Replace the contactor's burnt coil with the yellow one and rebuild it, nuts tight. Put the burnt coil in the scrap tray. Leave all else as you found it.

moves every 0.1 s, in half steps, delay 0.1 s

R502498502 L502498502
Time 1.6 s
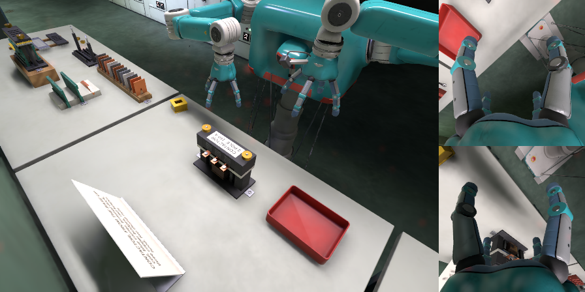C545 R503619428500600499575499434126t500427623i572500623m500572623r428500623e462579487 L558591381500600500426500567126t500573623i573500623m500427623r427500623e626548361

R502482502e500478498
R500456502e500452498
R500426500e500424502 Le500498500
R502402502502500500500e506406502
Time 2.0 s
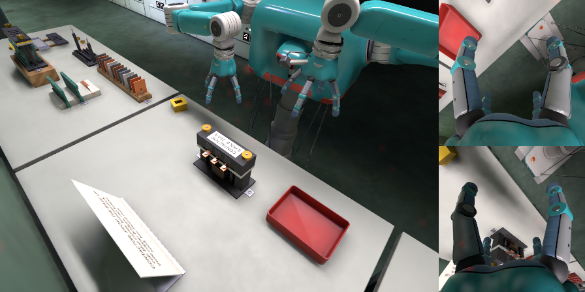C545 R503610428500600499575499434126t500427623i572500623m500572623r428500623e462569487 L558591381500600500426500567126t500573623i573500623m500427623r427500623e627548361

R500404502e510410503
R500420502e510436503
R500452502e508464501
R502478502
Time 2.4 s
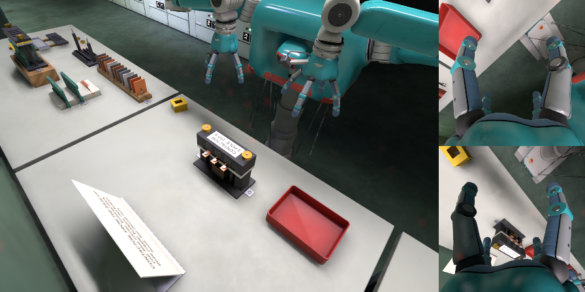C545 R503594429500600500575500434126t500427623i572500623m500572623r428500623e464555488 L558591381500600500426500567126t500573623i573500623m500427623r427500623e627548361

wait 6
R502496502
hold
hold
hold
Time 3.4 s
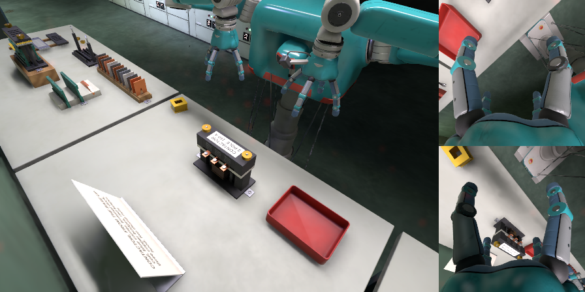C545 R503593429500600500575500434126t500427623i572500623m500572623r428500623e464555488 L558591381500600500426500567126t500573623i573500623m500427623r427500623e627548361

B500500503
B500500513
B500500527
L504496502 B500501540
B500502550
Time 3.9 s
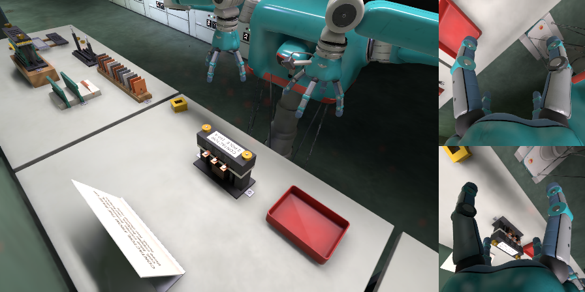C545 R506593425500600500578500437126t500427623i572500623m500572623r428500623e464555480 L563591380500600500422500563126t500573623i573500623m500427623r427500623e634548364

R502498498 B500504559
L500498498 B500505567
L502498498 B500507572
B501510574
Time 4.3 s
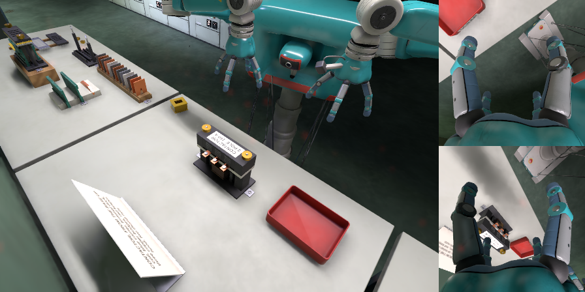C545 R517593412500600500588500453126t500427623i572500623m500572623r428500623e466555457 L581591378500600500412500548126t500573623i573500623m500427623r427500623e656548376

B501513574
B501515571
L500498502 B501517569
B502520564
